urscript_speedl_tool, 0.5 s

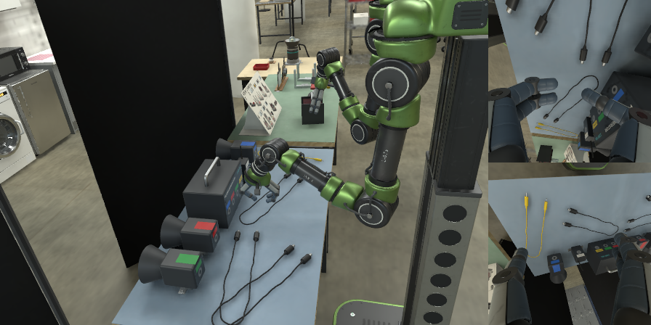R 250 660 1609, -30 93 -20, -18 -26 -95, 126, tips 0 -75 146, 12 74 147, -12 74 147. L -16 796 1125, 6 98 18, -99 3 16, 32, tips 0 25 129, 12 -24 130, -12 -24 130. Base. Camera 983, -5 49 87, 99 10 0

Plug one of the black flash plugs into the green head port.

speedl(in_tool([0.002, 0.001, -0.001, 0.00, 0.00, 0.00]), a=5) # right
rq_move(0) # right
set_thumb([0.000, 0.000, 0.000]) # right
set_index([0.000, 0.000, 0.000]) # right
set_middle([0.000, 0.000, 0.000]) # right
speedl(in_tool([0.000, -0.002, -0.001, 0.00, 0.00, 0.00]), a=5) # left
rq_move(190) # left
set_thumb([0.000, 0.000, 0.000]) # left
set_index([0.000, 0.000, 0.000]) # left
set_middle([0.000, 0.000, 0.000]) # left
set_base([0.067, -0.008, 0.057])
